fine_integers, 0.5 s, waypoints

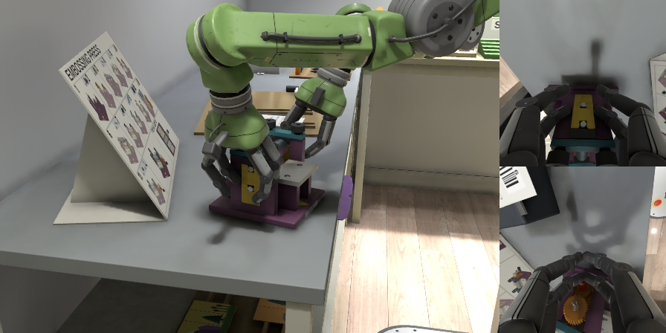R 408 111 858, 38 15 -91, -91 23 -34, 0, tips 18 -6 146, 18 7 146, -18 8 146, -18 -5 146. L 460 328 872, -7 -27 -96, 97 -23 0, 38, tips 18 27 146, 18 -27 147, -18 -27 147, -18 27 147. Base. Camera 276 1134 1229, 20 -91 -36, -98 -22 0
40844,11124,85823,-17306,21150,-1729,0,1794,-585,14629,1842,704,14644,-1842,766,14575,-1842,-487,14587,46019,32777,87213,23166,18236,-3323,3808,1842,2712,14647,1842,-2696,14657,-1842,-2712,14654,-1842,2687,14655,0,0,0

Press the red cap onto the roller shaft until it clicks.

40987,11552,85946,-17319,20963,-1537,19,1794,-345,14519,1842,309,14478,-1842,462,14375,-1842,-84,14451,45910,32338,87119,23093,18153,-3504,3851,1842,2735,14652,1842,-2783,14695,-1842,-2784,14695,-1842,2783,14695,-5,9,-5
